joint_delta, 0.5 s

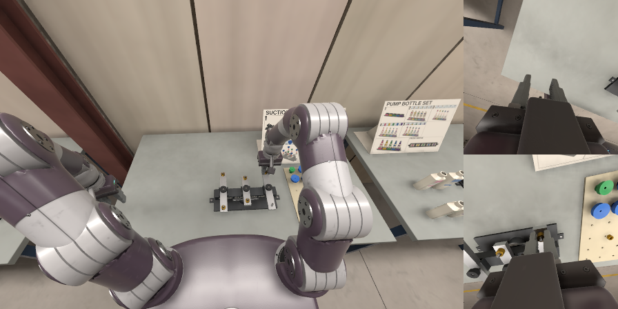R joints -1 22 30 95 0 33 0, 444 -184 121, -1 0 -100, 0 -100 0, 15. L joints 44 15 11 119 0 35 -26, 297 414 189, -1 0 -100, 30 -96 0, 40. Torso joints 763. Base. Camera 18 -3 783, 63 -3 -78, -5 -100 0

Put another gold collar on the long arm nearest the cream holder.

R500498501503499497500515 B500500500
